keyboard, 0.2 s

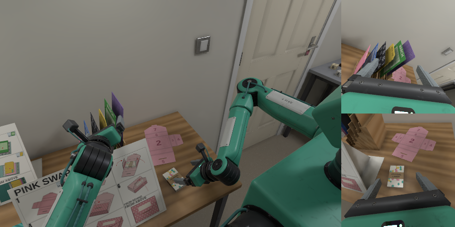R 54 688 487, -56 68 48, 65 0 76, 100. L -221 447 485, -18 33 93, 88 -38 30, 110. Base. Camera 781, -1 62 78, 100 1 0

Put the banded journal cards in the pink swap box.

R> a3 f5
